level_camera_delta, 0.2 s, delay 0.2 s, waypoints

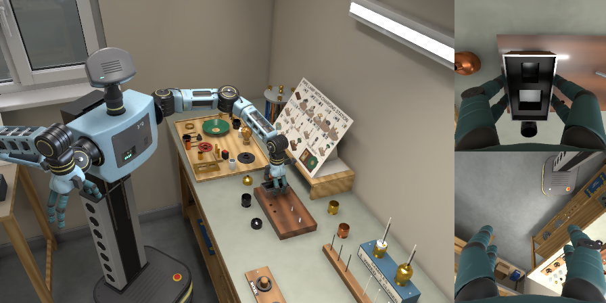R -417 751 760, 0 100 0, 52 0 86, 112, tips 19 -66 131, 19 66 131, -19 66 131, -19 -66 131. L 212 1108 1244, 4 100 -3, 32 -4 -95, 57, tips 19 36 131, 19 -37 131, -19 -37 131, -19 36 131. Base. Camera 1175, 0 59 80, 100 0 0

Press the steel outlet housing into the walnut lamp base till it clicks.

R500500501500500500500 L499502500502500502485t500476494i500539487m500539487r500462487 B500500500
